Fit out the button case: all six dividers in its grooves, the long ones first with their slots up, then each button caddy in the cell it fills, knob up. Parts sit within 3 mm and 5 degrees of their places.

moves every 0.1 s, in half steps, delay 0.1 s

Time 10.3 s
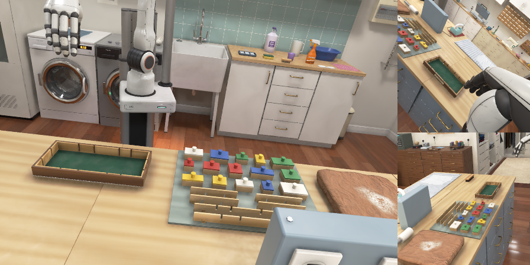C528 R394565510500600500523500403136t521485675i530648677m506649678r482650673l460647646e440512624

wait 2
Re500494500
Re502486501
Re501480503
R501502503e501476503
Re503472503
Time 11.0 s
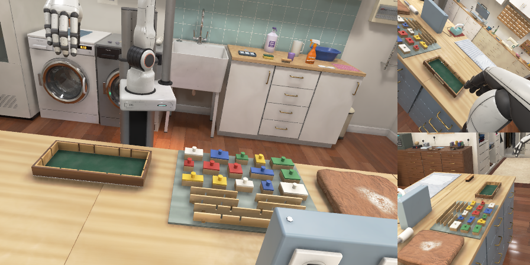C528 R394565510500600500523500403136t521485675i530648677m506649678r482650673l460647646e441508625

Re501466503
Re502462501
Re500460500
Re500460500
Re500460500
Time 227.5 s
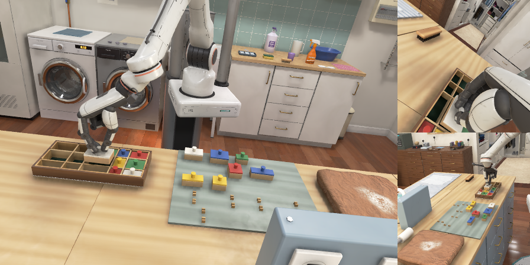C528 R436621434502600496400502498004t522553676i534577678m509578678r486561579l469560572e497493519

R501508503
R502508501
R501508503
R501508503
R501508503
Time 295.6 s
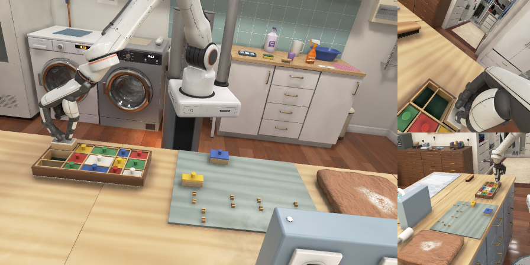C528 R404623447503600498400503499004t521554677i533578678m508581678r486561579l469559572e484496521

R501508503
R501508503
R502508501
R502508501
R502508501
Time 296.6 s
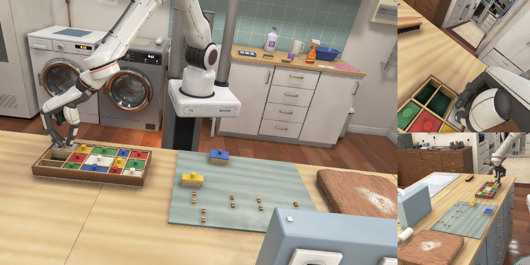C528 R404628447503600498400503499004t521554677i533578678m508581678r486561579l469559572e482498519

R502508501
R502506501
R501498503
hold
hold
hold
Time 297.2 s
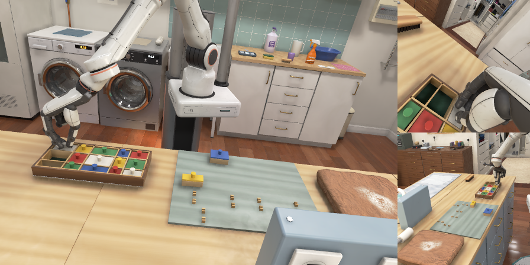C528 R404629447503600498400503499004t521554677i533578678m508580678r486561579l469559572e482498518

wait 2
Rt500514495i499495498m500493497
Rt500505498i500498499m500497499
Rt500499500i500501500m500501500
Rt500499500i500501500m500501500
Rt500499500i500502500m500502500
Rt500498500i500502500m500502500
Rt500494500i500505500m500505500r500499501l500499501
Rt500495500i500506500m500506500r500498506l500498505
Rt501497500i500506500m501506500r500498505
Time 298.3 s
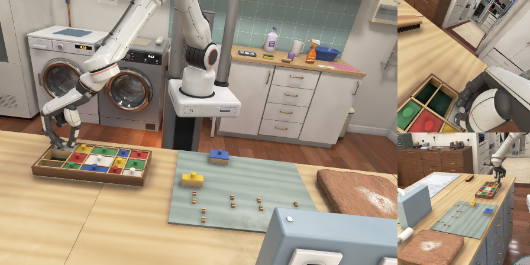C528 R404629447503600498400503499016t521547677i533584678m508586678r486560581l469558574e482498518

Rt501500500i500505500r500498509l501498508
R502496501r500500505l501500505
R504478501r500501505l500501504
R508458503i500498500m500499500r500500503l500500502
R534454506m500496500l500500502
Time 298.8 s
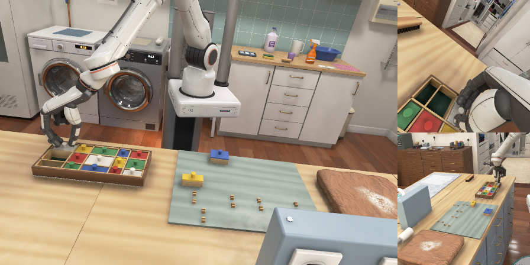C528 R405623448503600498400503499020t521547677i534587678m509589678r486559591l469557582e484496520

R565464508r500499502
R592478509r500499502l501499501
R602490511l501499501
R606498512r500499501
R604500512l501499501
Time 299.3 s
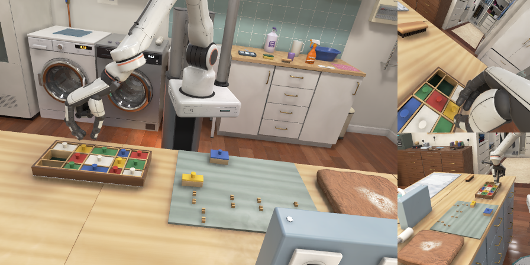C528 R430619450502600497400502499017t521547677i533586678m509586678r486557593l470556584e496489528

R606500512503500499500
R606500512
R606500512
R604502512501500498500
R604502512
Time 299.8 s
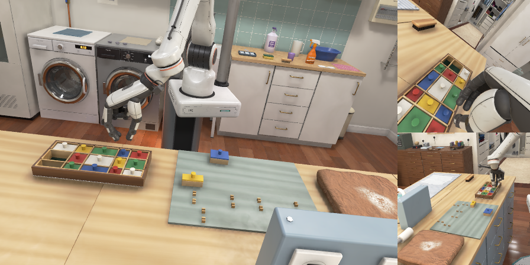C528 R459619453500600497400500500017t521547677i533586678m509586678r486557594l470555585e506485534

R604500512
R604500512
R606500512503500497500
R604502512
R605502510
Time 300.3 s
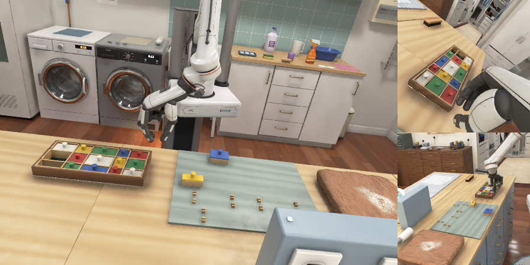C528 R485619456500600498400500500017t521547677i533586678m509586678r486557594l470555585e514484537

R605500510501500496500
R606500512
R604500512501500498500
R604500512
R600502510503500497500
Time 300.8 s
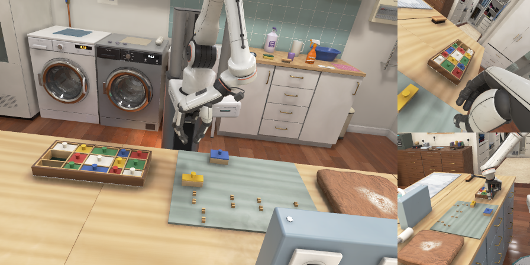C528 R513619460499600498400499501017t521547677i533586678m509586678r486557594l470555585e522485537

R598502510
R590504509
R576508508501500496500
R551518505
R531524503
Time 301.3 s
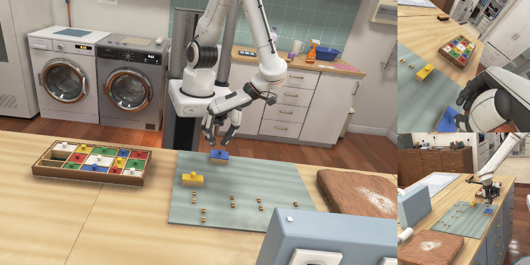C528 R536622462499600499400499501017t521547677i533586678m509585678r486557594l470555585e530488532

R513518500
R502506501
hold
hold
hold
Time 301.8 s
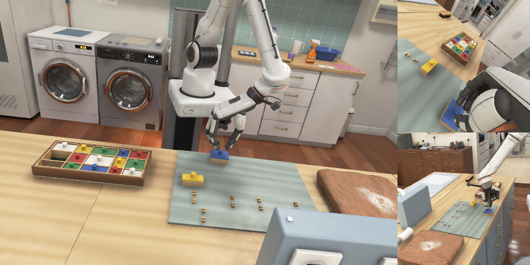C528 R537624462500600499400500501017t521547677i533586678m509585678r486557594l470555585e531488531

hold
R497500501
R496500501
hold
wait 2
R497504501
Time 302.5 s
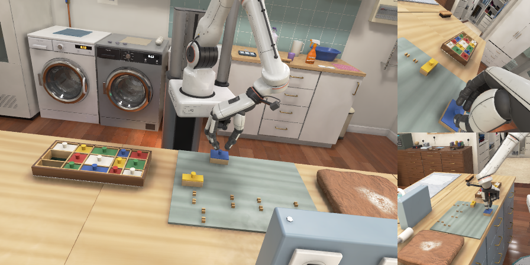C528 R537624462500600499400500501017t521547677i533586678m509585678r486557594l470555585e531488531

R497512501
R497518501
R497520501
R499518502
R499514502
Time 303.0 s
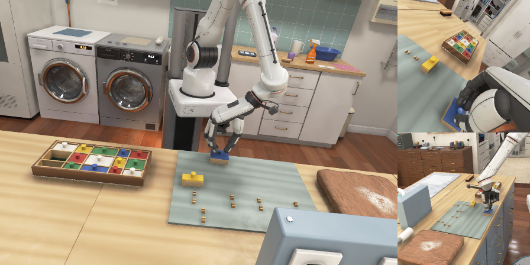C528 R537629462500600499400500501017t521547677i533586678m509585678r486557594l470555585e533490528

R497506501
R497502501
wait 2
Rt500506499i500496500m500495500
Rt500506499
Rt500506500i500496500m500495500
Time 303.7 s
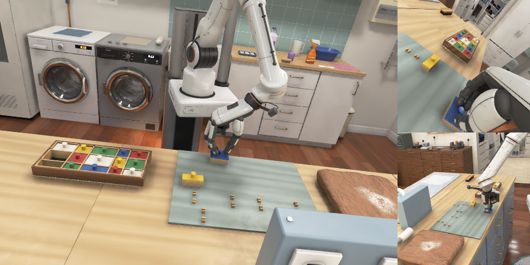C528 R537629462501600499400501501012t521550677i534583678m509582678r486557594l470555585e533490528

R497500501t500504500i500499500m500501500
Rt500504500i500501500m500501500
Rt500506500
Rt500503499i500498500m500498499
Rt501509497i499494499m500494498r500500497l500501498
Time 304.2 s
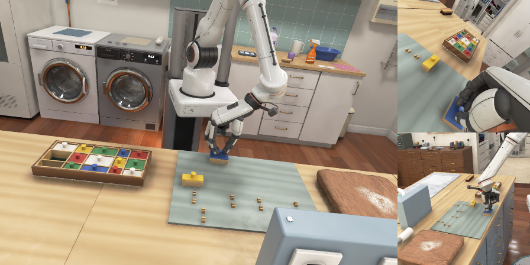C528 R537629462500600499400500501008t521554677i534584678m509583678r486557594l470555585e533490528

Rt502514494i498491497m499491496r500500496l501500496
Rt502516494i498491497m499491496r500500496l501501496
Rt502517494r500500496l501501496
Rt502516495r500500496l501501496
Ri499491497m500493497r500501496
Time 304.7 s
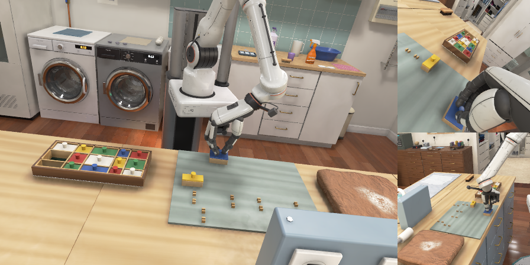C528 R537630462500600499400500501004t521555676i533582678m508580677r486557587l470557579e533490528

Rr500501496l500501497
Rr500501496l500501497
hold
R497490501r499501497l500501497
R497474501
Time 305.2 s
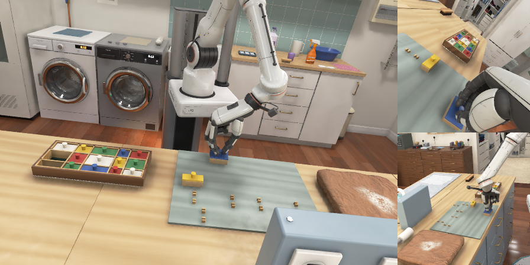C528 R537629462500600499400500501004t521555676i534582678m509580677r486558583l470558575e533490528

R494454500
R484436498r500502498l500501499
R458438493
R426456487
R404480483
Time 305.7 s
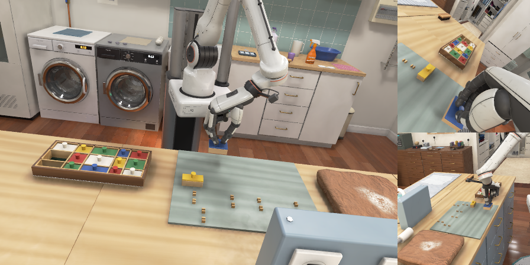C528 R530616461501600499400501501004t521556676i534582678m509580677r486560580l469559572e525485537

R398492483
R396498482
R394500481
R396500482497498501500
R394500481
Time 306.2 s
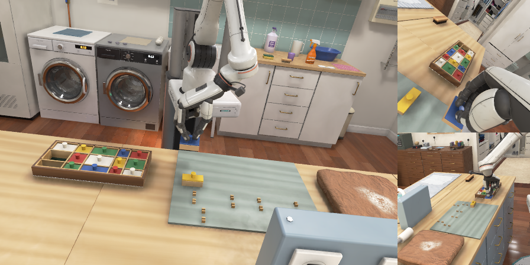C528 R500614454502600499400502500004t521556676i534582678m509580677r486560580l469560572e517484538

R396498482
R399500481
R397500480
R395500480
R396498482
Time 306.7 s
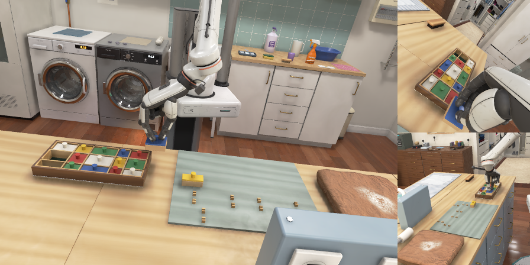C528 R474614449503600499400503500004t521556676i534582678m509580677r486560580l469560572e510485535

R396498482
R397500480497498503500
R397500480t501515495i497490497m500494498r499501499
R397500480
R397500480
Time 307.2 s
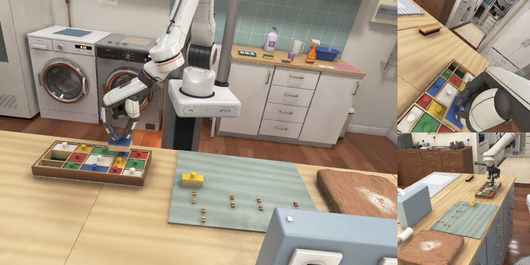C528 R443614443503600499400503498004t521555676i534582678m509580677r486561579l469560572e501488528

R397500480
R397498480
R399498481
R402500482
R414504484497500501500
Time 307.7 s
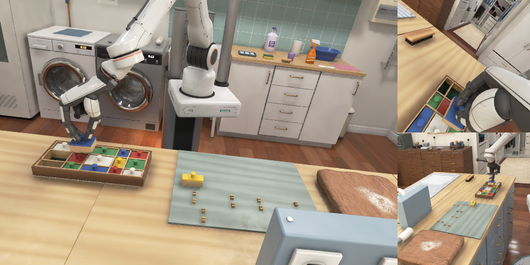C528 R418614437503600499400503499004t521555676i534582678m509580677r485561579l469560572e490495520

R430510488
R450518491
R474526495499500504500
R490522499
R498510499
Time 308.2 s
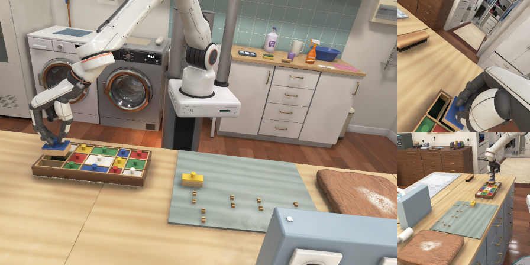C528 R403619434503600498400503498004t521555676i534582678m509580677r485561579l469560572e483500515

hold
hold
hold
hold
hold
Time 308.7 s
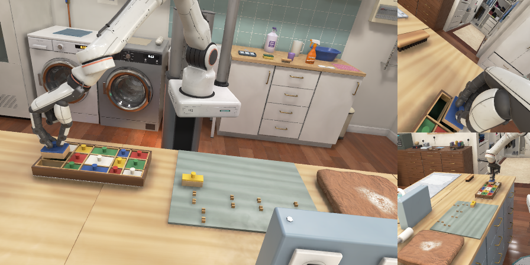C528 R403620434502600498400502498004t521555676i534582678m509580677r485561579l469560572e483500515

R503498503
hold
R504496501
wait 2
R501498503
R503502503501502503500
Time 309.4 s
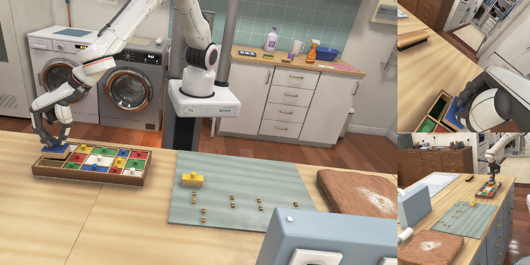C528 R404620434502600498400502498004t521555676i534582678m509580677r485561579l469560572e483500515

R505506504
R506508502501502503500
R504506501t502515495i498489496m500495498
R502508501
R502508501
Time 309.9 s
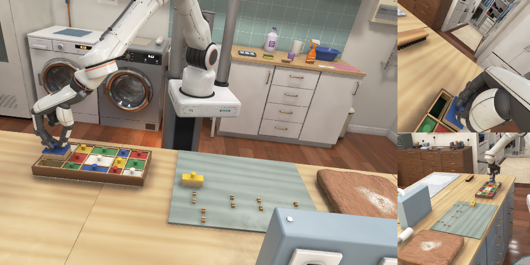C528 R404622435500600499400500500004t521555676i534582678m509580678r485561579l469560572e483501513

R501508503
R501508503
R501508503
R501508503
R501508503
